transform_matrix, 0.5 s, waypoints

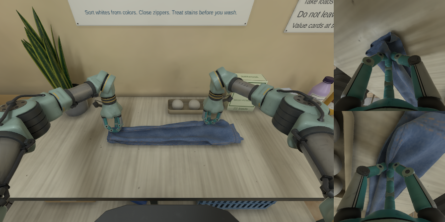R 630 -209 908, -2 0 -100, -99 13 2, 0, tips 0 -13 146, 6 -1 147, -2 4 146. L 587 243 902, -16 0 -99, 98 9 -16, 0, tips 0 11 146, 6 -5 147, -4 -4 147. Base. Head 0 42. Camera 112 0 1450, 74 0 -67, 0 -100 0
right matrix: -0.128 -0.992 -0.024 0.630 -0.992 0.128 -0.004 -0.209 0.007 0.023 -1.000 0.908; gripper: 0.000; thumb: 0.000 -0.013 0.146; index: 0.006 -0.001 0.147; middle: -0.002 0.004 0.146
left matrix: -0.093 0.982 -0.164 0.587 0.996 0.093 -0.003 0.243 0.012 -0.164 -0.986 0.902; gripper: 0.000; thumb: 0.000 0.011 0.146; index: 0.006 -0.005 0.147; middle: -0.004 -0.004 0.147
base: 0.000 0.000 0.000
head: 0.001 0.732

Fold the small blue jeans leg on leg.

right matrix: -0.133 -0.991 -0.017 0.633 -0.991 0.133 -0.003 -0.208 0.005 0.017 -1.000 0.900; gripper: 0.043; thumb: 0.000 0.015 0.126; index: -0.032 -0.018 0.110; middle: 0.031 -0.018 0.111
left matrix: -0.102 0.980 -0.173 0.590 0.995 0.103 -0.003 0.244 0.015 -0.172 -0.985 0.896; gripper: 0.042; thumb: 0.000 -0.018 0.126; index: -0.027 0.016 0.113; middle: 0.031 0.018 0.111
